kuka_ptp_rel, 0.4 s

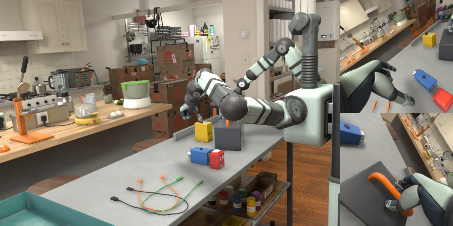R joints 154 -11 0 108 -19 -13 -7, 522 -99 163, -8 -5 -100, 91 41 -9, 34, tips 12 16 105, 18 63 105, 3 63 105, -10 63 102. L joints 156 77 53 113 67 -19 -44, 451 307 245, -3 -38 -93, -100 9 -1, 54, tips 13 6 104, 13 -84 105, 5 -36 63, -8 -34 56. Torso joints 693. Base. Camera -440 1419 573, 67 -72 -20, -74 -67 -7

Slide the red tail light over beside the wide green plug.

R: GRIP(18.7)
R: SET_thumb({thumb_x -0.6, thumb_y 8.6, thumb_z 0.1})
R: SET_index({index_x 0.0, index_y -7.0, index_z -0.2})
R: SET_middle({middle_x 0.0, middle_y -6.9, middle_z -0.1})
R: SET_ring({ring_x 0.0, ring_y -8.3, ring_z 0.0})
L: GRIP(53.6)
